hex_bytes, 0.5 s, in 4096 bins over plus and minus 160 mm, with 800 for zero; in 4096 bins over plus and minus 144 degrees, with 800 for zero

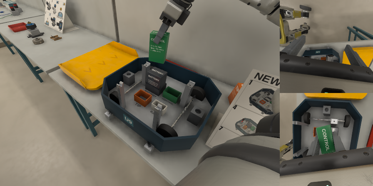R 70 186 471, -37 91 16, 39 0 92, 34. L -307 80 129, 0 100 0, -53 0 85, 110. Base. Head -32 45. Camera 485, 0 71 71, 100 0 0

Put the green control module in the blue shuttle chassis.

7FC805808800800800D678008008008008008000008007FF73D800800
